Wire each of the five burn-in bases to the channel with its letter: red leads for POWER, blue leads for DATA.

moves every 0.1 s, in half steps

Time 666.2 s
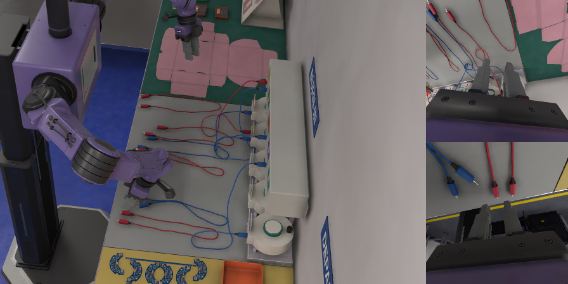C544 R466869554459591505488500401026e455764498 L510827694519597482562502579027e433782751

L461502627516522510500e438594494
L469500599513518509500e460560491
L480500565e475530495
L490500536506506505500e491514497
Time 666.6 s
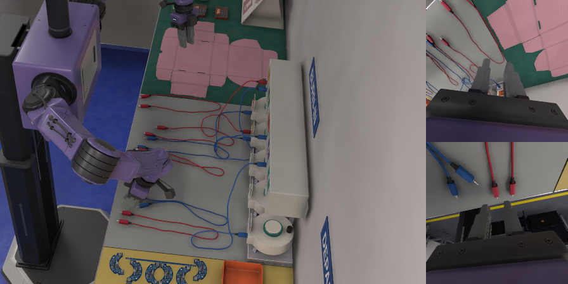C544 R466869554459591505488500401026e455764498 L505827709514598487569500573027e424796749

Le498504499
hold
hold
hold
R500502500501500502500
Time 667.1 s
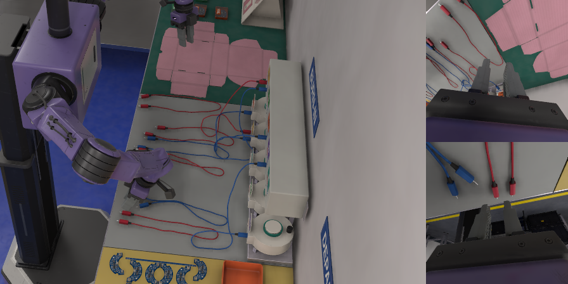C544 R466869554459591505488500401026e455764498 L505827711513598488569500572027e424796749

R500506500502500506497
R501514498502502514500
R503524497502504520500
R506534498503506524500
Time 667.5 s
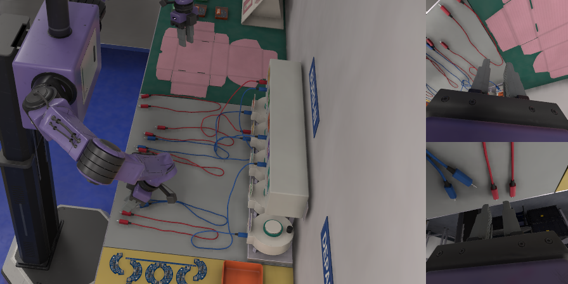C544 R466872554452588506487500401023e457766499 L505827711513598488569500572027e424796749

R506542500505506524500
R504542501503504518500
R502538499
R500526500501500504500 L498500501
